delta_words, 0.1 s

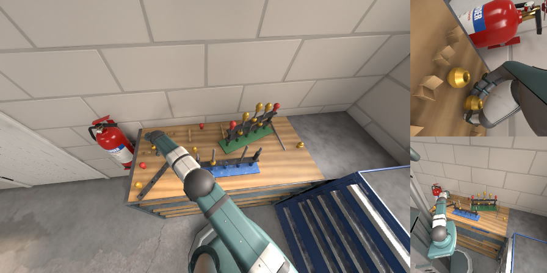R -312 731 502, 15 86 48, -96 0 29, 27, tips 15 22 124, 24 63 126, 6 65 125. Base. Head 53 54. Camera 763, 0 81 58, 100 0 0

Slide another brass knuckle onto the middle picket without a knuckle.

R down 1 tipaway 0 close 18t501511499i499496498m500495499 B500500500
